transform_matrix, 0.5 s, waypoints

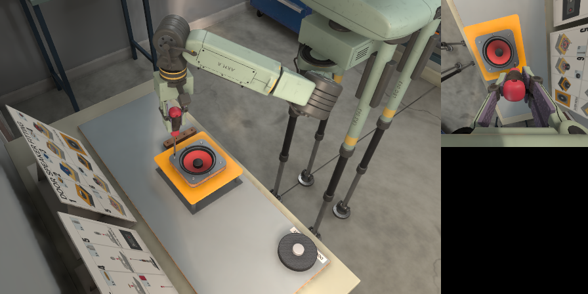R 735 -43 247, 7 -1 -100, 97 -22 7, 28. Base. Camera 1057 568 921, -40 -52 -75, -79 61 0
matrix: 0.220 0.973 0.066 0.735 0.975 -0.220 -0.013 -0.043 0.002 0.067 -0.998 0.247; gripper: 0.028
base: 0.000 0.000 0.000

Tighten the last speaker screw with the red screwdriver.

matrix: 0.331 0.940 0.079 0.735 0.944 -0.331 -0.014 -0.044 0.013 0.079 -0.997 0.239; gripper: 0.019
